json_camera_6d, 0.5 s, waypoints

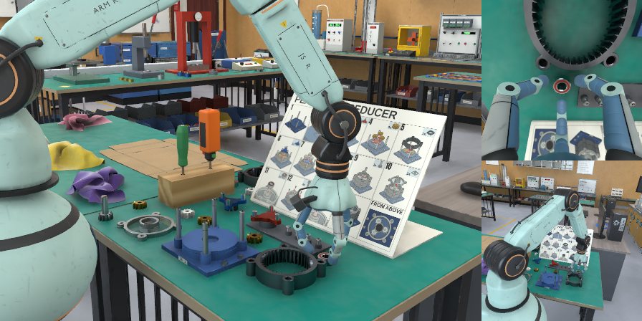R 164 170 962, -2 96 27, -19 -27 94, 47, tips 0 -32 147, 27 16 147, -27 16 147. Base. Camera 452, 0 -96 -27
{"arm": {"position": [0.164, 0.170, 0.962], "rotation": [-0.981, 0.037, -0.189, -0.192, -0.266, 0.945], "gripper": 0.047, "thumb": [0.000, -0.032, 0.147], "index": [0.027, 0.016, 0.147], "middle": [-0.027, 0.016, 0.147]}, "base": [0.000, 0.000, 0.000]}

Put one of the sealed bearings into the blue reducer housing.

{"arm": {"position": [0.164, 0.180, 0.964], "rotation": [-0.981, 0.040, -0.188, -0.192, -0.266, 0.945], "gripper": 0.039, "thumb": [0.000, -0.025, 0.147], "index": [0.021, 0.013, 0.147], "middle": [-0.021, 0.013, 0.147]}, "base": [0.000, 0.000, 0.000]}
